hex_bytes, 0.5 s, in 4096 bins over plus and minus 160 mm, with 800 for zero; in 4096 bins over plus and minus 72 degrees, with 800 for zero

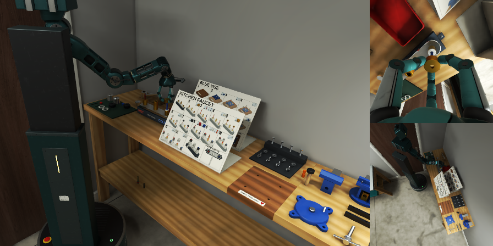R -74 631 1542, 0 100 0, -39 0 -92, 29, tips 0 -22 151, 21 12 152, -20 11 152. Base. Camera 791, 2 45 89, 100 -5 0

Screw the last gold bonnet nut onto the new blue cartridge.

7FD7FE8D1800800800E658008008008008008007FF800800800800800
